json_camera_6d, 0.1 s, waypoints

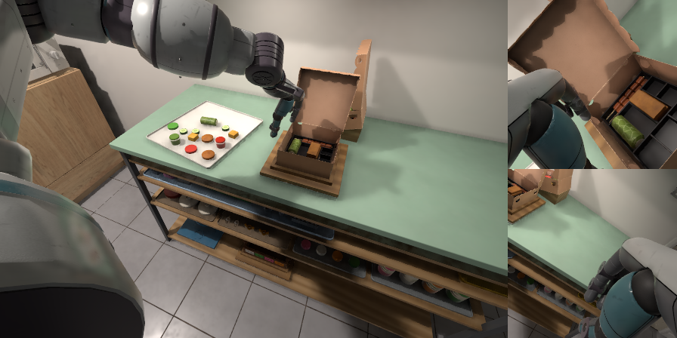R 433 173 177, 0 72 70, 37 -65 66, 22, tips 21 36 153, 30 80 154, 6 79 154. L 95 -141 717, -8 66 75, -64 54 -55, 55, tips 21 -7 154, 21 -110 155, 9 -55 92. Base. Head 44 44. Camera 539, 0 -72 -69
{"right": {"position": [0.433, 0.173, 0.177], "rotation": [-0.928, -0.260, 0.267, 0.372, -0.649, 0.663], "gripper": 0.022, "thumb": [0.021, 0.036, 0.153], "index": [0.030, 0.080, 0.154], "middle": [0.006, 0.079, 0.154]}, "left": {"position": [0.095, -0.141, 0.717], "rotation": [0.765, 0.522, -0.376, -0.638, 0.541, -0.548], "gripper": 0.055, "thumb": [0.021, -0.007, 0.154], "index": [0.021, -0.110, 0.155], "middle": [0.009, -0.055, 0.092]}, "base": [0.000, 0.000, 0.000], "head": [0.767, 0.767]}

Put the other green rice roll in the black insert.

{"right": {"position": [0.433, 0.172, 0.178], "rotation": [-0.928, -0.258, 0.269, 0.373, -0.648, 0.664], "gripper": 0.022, "thumb": [0.021, 0.037, 0.153], "index": [0.030, 0.080, 0.154], "middle": [0.006, 0.079, 0.154]}, "left": {"position": [0.034, -0.154, 0.754], "rotation": [0.555, 0.628, -0.545, -0.831, 0.391, -0.396], "gripper": 0.055, "thumb": [0.021, -0.006, 0.154], "index": [0.021, -0.109, 0.155], "middle": [0.009, -0.055, 0.092]}, "base": [-0.001, 0.000, 0.000], "head": [0.761, 0.754]}
